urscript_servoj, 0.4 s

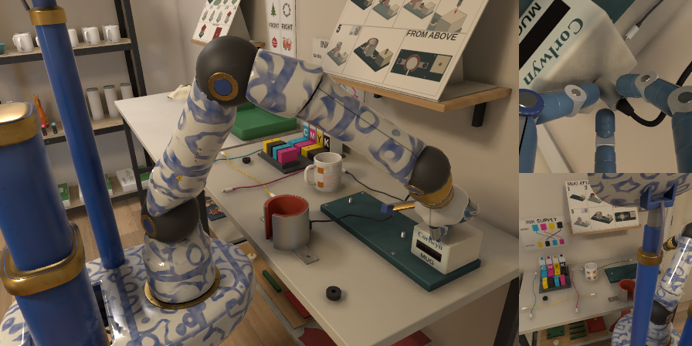R joints 68 27 33 104 43 37 -93, 558 -237 117, 66 25 -71, 66 24 71, 21, tips 0 -14 143, 20 7 146, -17 10 146. Torso joints 411. Base. Camera -66 -675 561, 39 82 -43, 89 -46 -6
servoj([1.1888, 0.4734, 0.5777, 1.8187, 0.7495, 0.6419, -1.6204])
rq_move(218)
set_thumb([0.000, -0.014, 0.143])
set_index([0.020, 0.007, 0.146])
set_middle([-0.017, 0.010, 0.146])
set_torso([0.411])
set_base([0.000, 0.000, 0.0000])

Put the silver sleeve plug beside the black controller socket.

servoj([1.1882, 0.4702, 0.5774, 1.8177, 0.7491, 0.6444, -1.6170])
rq_move(220)
set_index([0.018, 0.007, 0.146])
set_middle([-0.017, 0.009, 0.146])
